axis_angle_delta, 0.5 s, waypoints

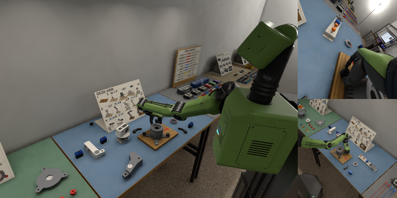R 393 -550 42, -12 16 -98, -78 -62 -1, 17, tips 11 23 125, 20 67 125, 7 44 69, -10 41 62. Base. Camera 312 532 826, 12 -88 -46, -98 -16 6

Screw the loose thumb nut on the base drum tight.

position: 0.0 0.0 0.0; gripper: 0.0; thumb: -0.3 1.9 0.0; index: 0.5 -1.9 -0.2; middle: 0.0 0.0 0.3; ring: 0.0 0.0 0.2
base: 0.0 0.0 0.0
